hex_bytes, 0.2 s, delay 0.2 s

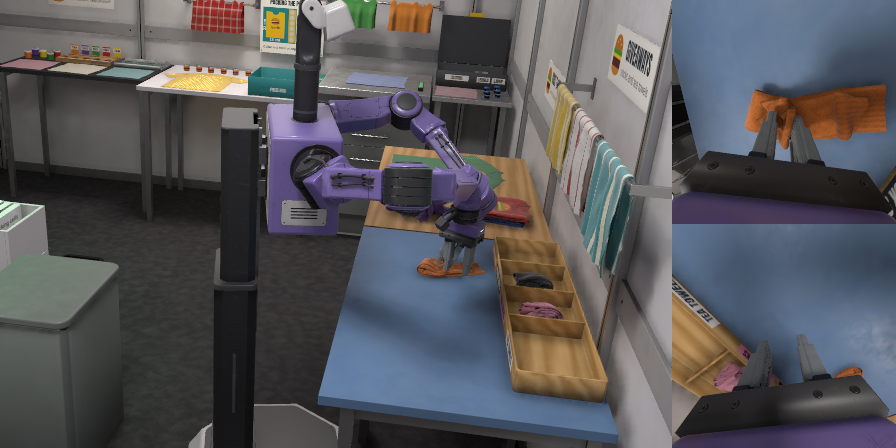R 340 761 1670, 0 100 -1, -83 0 55, 38. L 361 872 1954, -34 94 7, 92 35 -19, 22. Base. Camera 1709, 2 37 93, 100 -6 0

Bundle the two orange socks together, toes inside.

80080080080080080098181B8297537677E878791F800800800
